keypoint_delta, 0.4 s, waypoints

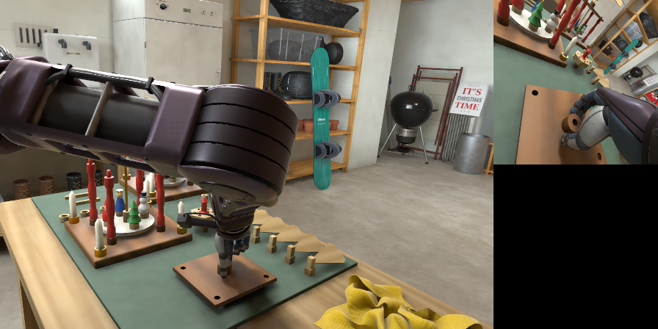R -22 380 638, 0 100 0, 1 0 100, 35, tips 13 15 105, 20 63 105, 5 63 105, -8 34 56, -18 33 50. Base. Camera 422, 1 26 96, 100 -6 0

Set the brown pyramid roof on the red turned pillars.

R500500500500500513500500485t500506500i500492500m500492500r500500500l501500499 B500500500
